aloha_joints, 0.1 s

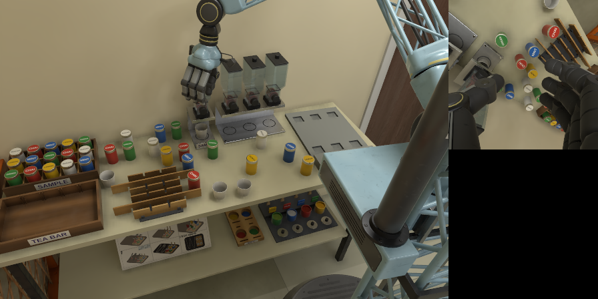R joints 0 55 59 92 -42 57 -71, 615 472 313, -10 15 -98, -75 64 17, 58, tips 0 -41 176, 30 40 178, 0 40 178, -30 39 178. Torso joints 608. Base. Camera -402 600 962, 73 -15 -66, -19 -98 1
[0.003, 0.960, 1.025, 1.605, -0.729, 1.002, -1.246, 0.38, 0.000, -0.041, 0.176, 0.030, 0.040, 0.178, 0.000, 0.040, 0.178, -0.030, 0.039, 0.178, 0.608, 0.000, 0.000, 0.000]

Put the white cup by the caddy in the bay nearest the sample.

[-0.069, 1.032, 1.031, 1.564, -0.775, 0.970, -1.336, 0.38, 0.000, -0.042, 0.175, 0.030, 0.040, 0.178, 0.000, 0.040, 0.178, -0.030, 0.039, 0.178, 0.608, 0.000, 0.000, 0.000]
